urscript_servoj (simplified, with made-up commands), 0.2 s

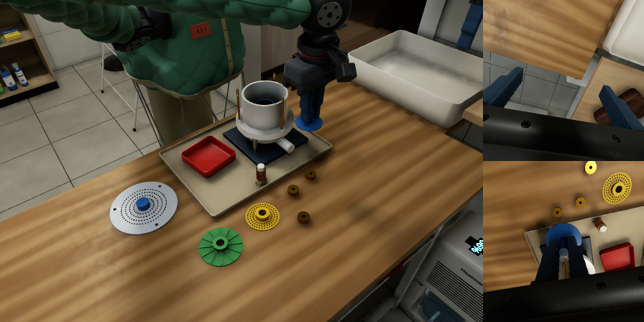R joints -45 140 54 108 -59 77 59, 721 -191 187, -1 0 -100, -9 -100 0, 14. L joints 119 21 -102 71 116 -98 49, 886 55 322, 0 0 -100, 0 100 0, 110. Torso joints 476. Camera 1071 -658 604, -56 46 -69, 67 75 -5
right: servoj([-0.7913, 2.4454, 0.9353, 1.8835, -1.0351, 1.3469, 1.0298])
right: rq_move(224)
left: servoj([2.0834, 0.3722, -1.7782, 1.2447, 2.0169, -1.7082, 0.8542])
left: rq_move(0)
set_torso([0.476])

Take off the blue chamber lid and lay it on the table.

right: servoj([-0.8646, 2.4722, 0.9142, 1.8007, -1.0759, 1.3071, 0.9781])
right: rq_move(237)
left: servoj([2.0840, 0.3720, -1.7778, 1.2442, 2.0176, -1.7091, 0.8541])
